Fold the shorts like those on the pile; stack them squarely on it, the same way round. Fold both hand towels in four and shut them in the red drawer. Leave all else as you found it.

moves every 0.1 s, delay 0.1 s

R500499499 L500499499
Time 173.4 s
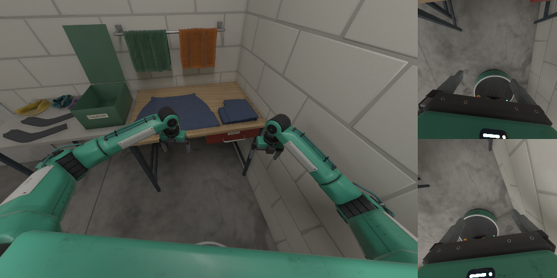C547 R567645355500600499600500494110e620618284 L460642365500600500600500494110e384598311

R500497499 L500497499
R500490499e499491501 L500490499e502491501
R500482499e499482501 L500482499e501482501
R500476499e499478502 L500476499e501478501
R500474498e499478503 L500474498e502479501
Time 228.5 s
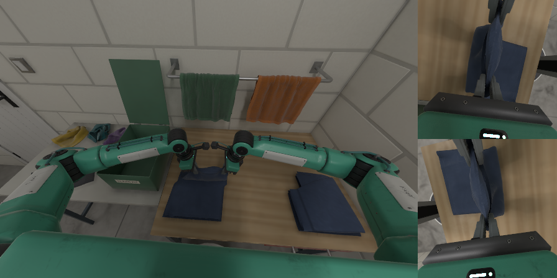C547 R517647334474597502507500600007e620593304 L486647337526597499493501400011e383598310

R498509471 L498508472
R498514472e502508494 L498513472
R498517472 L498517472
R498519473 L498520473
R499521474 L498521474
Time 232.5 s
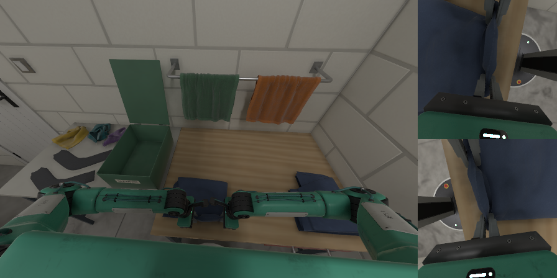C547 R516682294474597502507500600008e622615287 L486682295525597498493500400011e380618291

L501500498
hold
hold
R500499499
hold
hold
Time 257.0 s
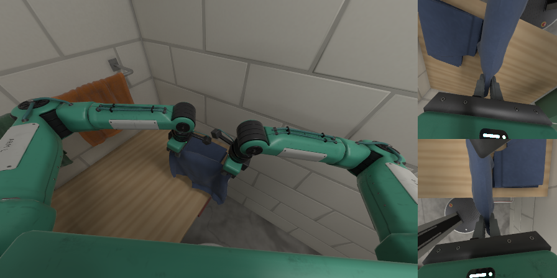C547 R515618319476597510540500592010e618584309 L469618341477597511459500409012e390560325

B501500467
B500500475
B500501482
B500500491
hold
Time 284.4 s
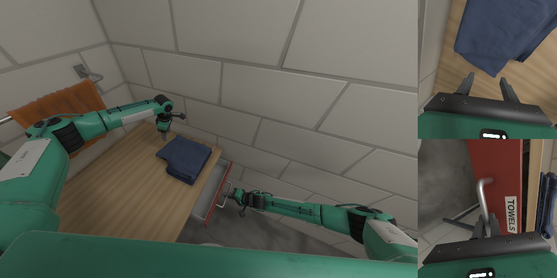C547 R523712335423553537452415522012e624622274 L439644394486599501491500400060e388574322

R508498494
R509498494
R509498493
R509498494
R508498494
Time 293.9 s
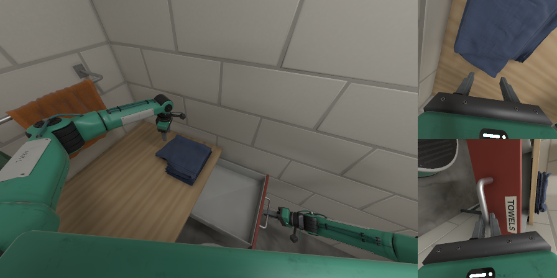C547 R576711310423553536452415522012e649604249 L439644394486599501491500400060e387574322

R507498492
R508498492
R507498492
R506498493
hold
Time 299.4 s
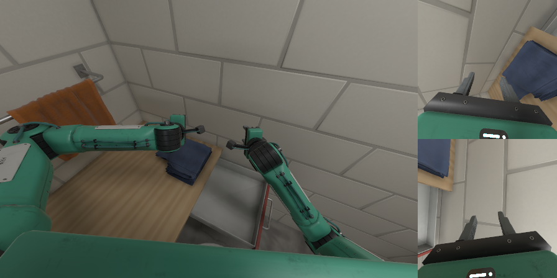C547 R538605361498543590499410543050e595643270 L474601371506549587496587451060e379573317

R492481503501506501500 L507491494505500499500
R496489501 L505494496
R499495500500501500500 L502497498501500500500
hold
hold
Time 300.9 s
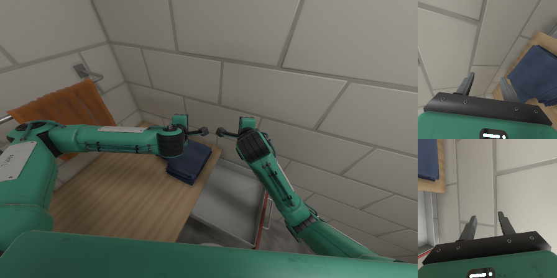C547 R534597363506543590503410543050e584641279 L477597369506543590497591458060e381573318

B499500513
B499500522
B498499530
L499499499 B498499537
B497499545
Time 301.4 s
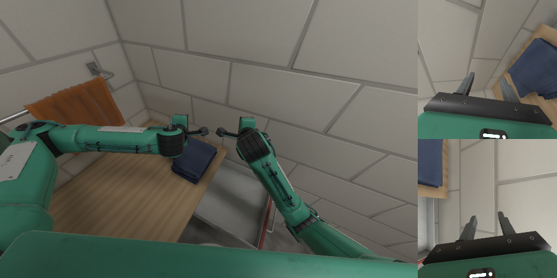C547 R534597363506543590503410543050e584641279 L477597369506543590497591458060e381573318

B497500551
B496499558
B496499564
B496499568
B496499573
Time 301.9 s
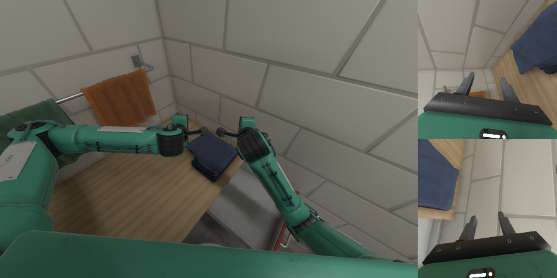C547 R534597363506543590503410543050e583641281 L477597369506542590497591458060e378573315

B496499577
B496499578
B495499580
B495499579
B495498578
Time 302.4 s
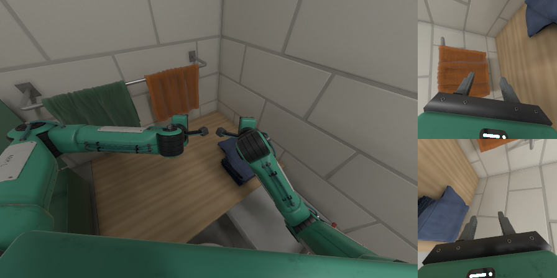C547 R534597363506543590503410543050e584641279 L477597369506543590497590457060e381573318

B495498579
B495499576
B496499573
B496499569
B496499565
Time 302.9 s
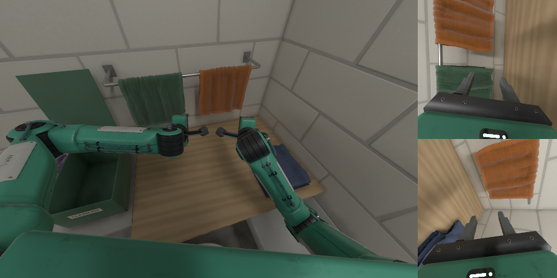C547 R534597363506543590503410543050e583641281 L477597369506542590497591458060e378573315

B497499559
B497499553
B497499546
B498499539
B498500531
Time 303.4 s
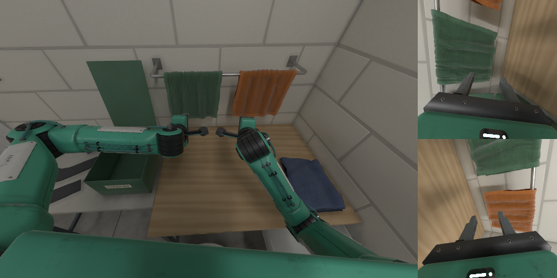C547 R534597363506543590503410543050e585641279 L477597369506543590497591458060e381573318

B498500522
B499500514
hold
hold
hold
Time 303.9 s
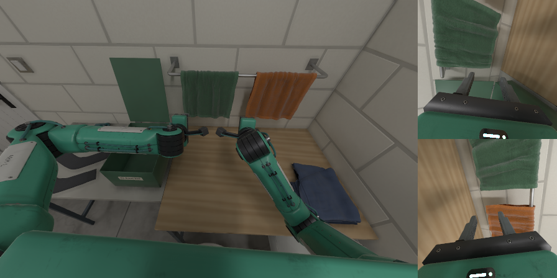C547 R534597363506543590503410543050e585641280 L477597369506542590497591458060e381573318

hold
hold
R500496503500500500505 L500496502500500500495
R500492508 L500492508
R499488514 L499488514
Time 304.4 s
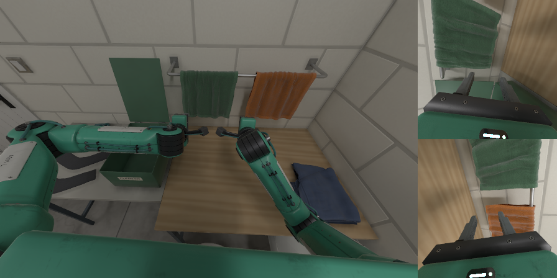C547 R534597364506543590503410543055e584640280 L477597369506543590497590458055e381573318

R498485519 L498485517
R498481523500499500500 L498481521500499500500
R498479525 L498478524
R498479526 L498479524
R498477527501499500500 L498478525
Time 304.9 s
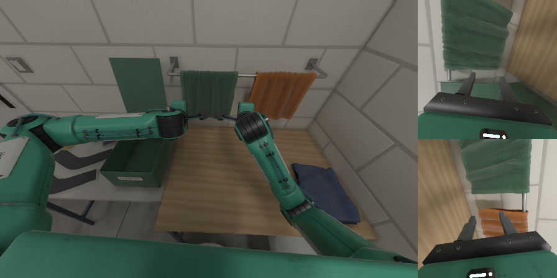C547 R533588376506543590503410543055e581634291 L476588380505543590498590457055e381568319

R498478526 L498478525501499500500e503486504
R498478527 L498477525
R498478527 L498478525
R498478527 L499478525
R498478526500499500500 L499478524
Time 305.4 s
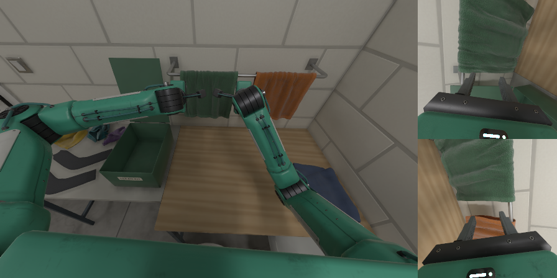C547 R531575393505543590502410543055e575621306 L474576396505542590498591458055e383560321

R498477526 L498478524500499500500
R499480523 L498480521
R499483519501499500500 L499482518
R499487514 L499487513
R500491509 L500491508
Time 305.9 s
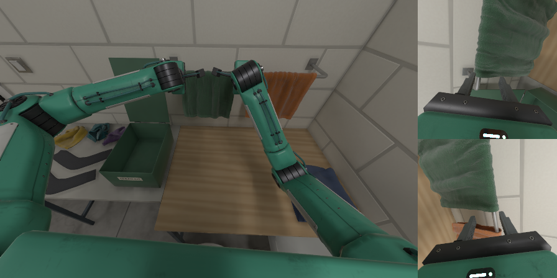C547 R529565407504542590501409542055e572610314 L473565409504543590499590457055e386556323

R500495504 L500494504
R501497500
hold
hold
R501500500 L501500500
R500501502 L501500502
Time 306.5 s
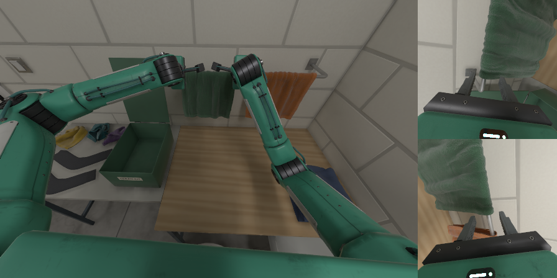C547 R529564409504542591502409542055e572609314 L472564411504542590499591458055e386556323

R500502505 L501501504
R500503507 L501502506501500501500
R500503508 L502503508
R500504509 L502503509e507500505
R500504510 L502504510e506499504
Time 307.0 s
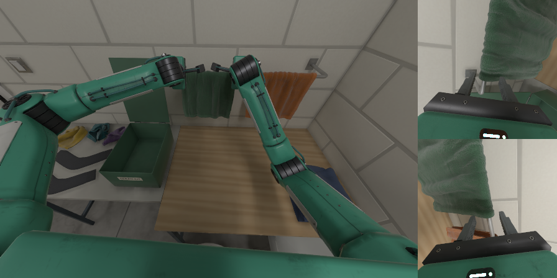C547 R529566413504542591502409542055e571608315 L473566415504542591498591458055e388556324

R500504510 L501503509
R500503510 L501503509
R500503510 L502503509
R500504510 L502503510
R500503510 L501503509
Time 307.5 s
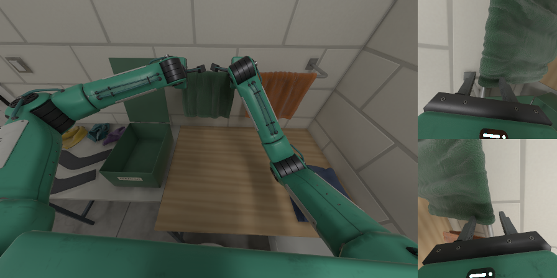C547 R528568419504542591502409542055e571607316 L473568421504542591498591458055e390557326

R500503508 L501503508
R500502506 L501503507
R500502505 L501502505
R500501503 L501500503
hold
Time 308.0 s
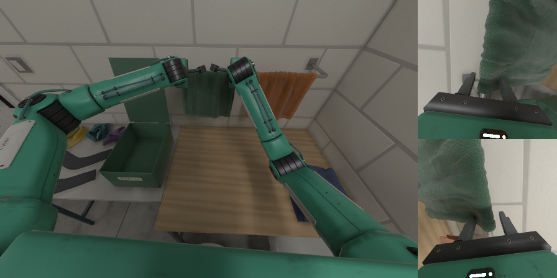C547 R528570424504542591502409542055e570606316 L473570426504542591498591458055e392558327

R501499499
hold
hold
hold
hold
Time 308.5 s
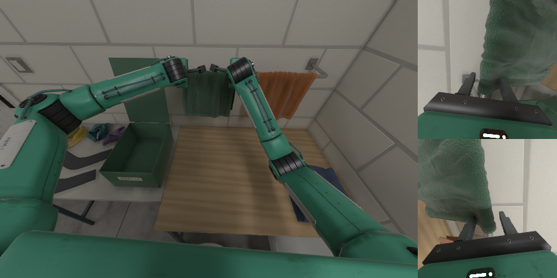C547 R528571425504542591502409542055e569606316 L473570426504542591498591458055e393558327

hold
R501499499500500500496 L501499498500499500496
hold
R501499498500500500496 L501499499500500500496
L501499499500500500496
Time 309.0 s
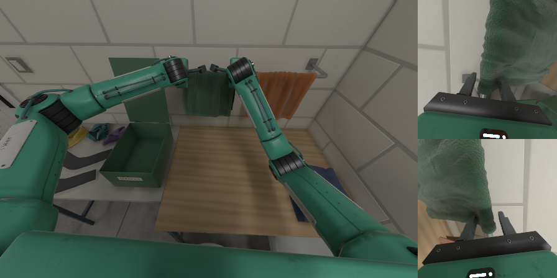C547 R528571425504542591501409542051e569606316 L473570426503542591498591458051e393558327

R500499498500500500496 L501499499500500500496
L501498498500500500496
R501499499500500501496 L501498498500500500496
L501499499501500501496
R501499499501500500496 L501499499501500501496
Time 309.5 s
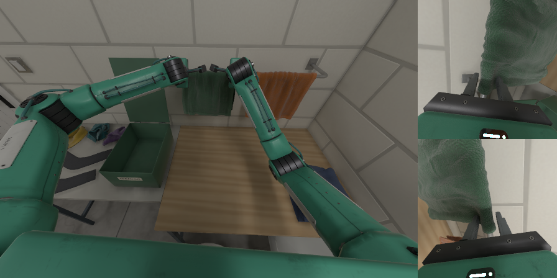C547 R528571425503543590502409542040e569606316 L473570426503542591499591458041e393558327

L501499498500500500496
R501499498500500500496 L501498498500500500496
L500499498500500500496
R501498498500500500496 L501499499500500500496
L501499499500500500496
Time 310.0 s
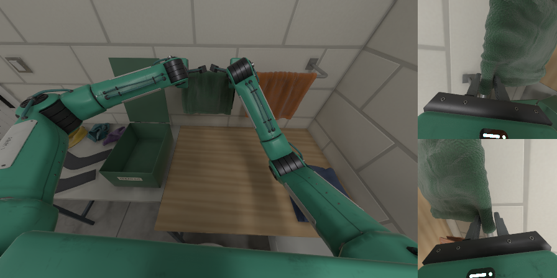C547 R528571425503542591502409542032e569606316 L473570426503542591498591458031e393558327

R501499499500500500496 L501499498500500500496
hold
R501498499500500500496 L501499498500500500496
hold
R501498499501500500496 L501500498500500500496
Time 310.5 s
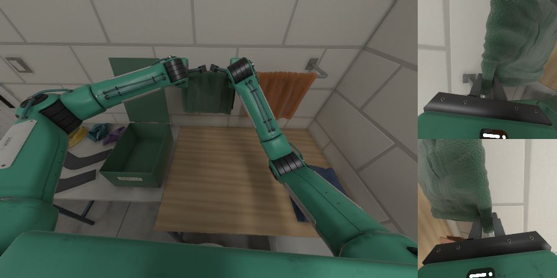C547 R528571425503543590502410543023e569606316 L473570426503541591498591459023e393558327

hold
R501498499500500500496
hold
L501501498499500500496
R501498499501500500500
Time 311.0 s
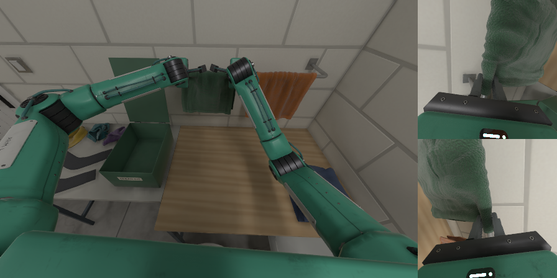C547 R528571425503543590502410543022e569606316 L473570426503541591498591459022e393558327

hold
hold
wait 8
R501497498 L501500497
hold
R501496497 L501500496
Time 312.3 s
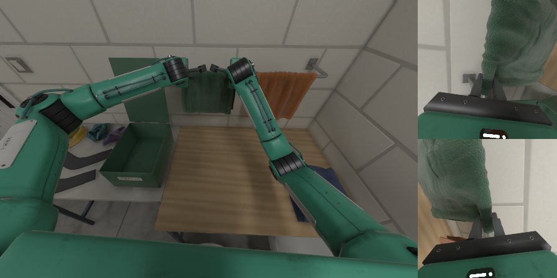C547 R528571424503543590502409542022e569606316 L473570426503542591499591458022e393558327

R500496496 L500499495
hold
R500495495 L501499495
L501499494
R501495496 L501499494500501500500
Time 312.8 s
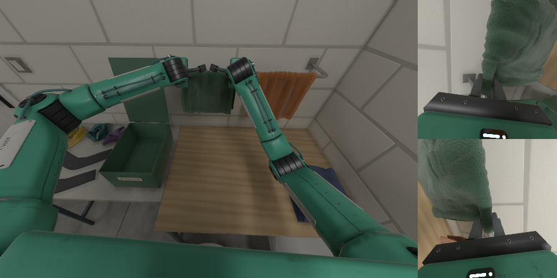C547 R528570423504543590502410543022e569606316 L473569425503542591499591458022e392558326

R501496496 L500499495
R501496496
L500499495
R500496497
R500495496 L500499495
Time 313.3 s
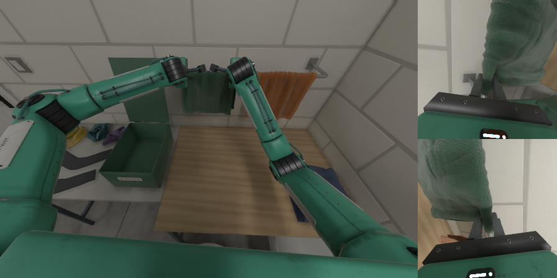C547 R528570423503543590502410543022e570606316 L473569424504541591498591459022e392558326

R500495496 L500499494
R500495496
R500495495 L500499494
R500495495 L500499494
R500495496 L500499494
